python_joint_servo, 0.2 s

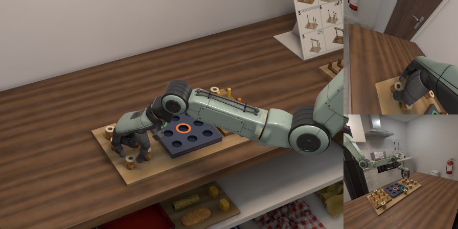R joints -45 18 82 -4 -64 7, 521 449 60, 0 0 -100, 78 63 0, 19, tips 20 31 149, 20 84 150, 8 52 90, -13 48 80. Torso joints 744. Camera -551 975 1174, 66 -41 -63, -50 -87 3
arm.servo_j([-0.784, 0.318, 1.440, -0.072, -1.117, 0.117])
arm.gripper.move(0.019)
arm.move_thumb(0.020, 0.031, 0.149)
arm.move_index(0.020, 0.084, 0.150)
arm.move_middle(0.008, 0.052, 0.090)
arm.move_ring(-0.013, 0.048, 0.080)
torso.move(0.744)

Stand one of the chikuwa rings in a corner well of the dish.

arm.servo_j([-0.785, 0.315, 1.413, -0.073, -1.087, 0.120])
arm.gripper.move(0.013)
arm.move_thumb(0.019, 0.035, 0.149)
arm.move_index(0.020, 0.081, 0.150)
arm.move_middle(0.008, 0.053, 0.089)
